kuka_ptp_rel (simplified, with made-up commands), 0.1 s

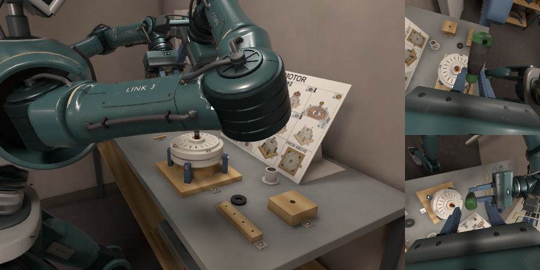R joints 104 51 -73 117 -54 67 70, 361 -53 316, 0 71 -71, -1 71 71, 55. L joints 104 46 -85 120 -62 59 -18, 362 22 244, -2 -65 -76, -100 1 1, 26. Torso joints 322. Base. Camera 50 -731 436, 44 82 -36, 88 -47 0

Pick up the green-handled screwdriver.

R: PTP_REL {A1 -0.68, A2 -0.99, A3 -0.93, A4 0.75, A5 -1.68, A6 -1.66, A7 0.90}
L: GRIP(0.0)
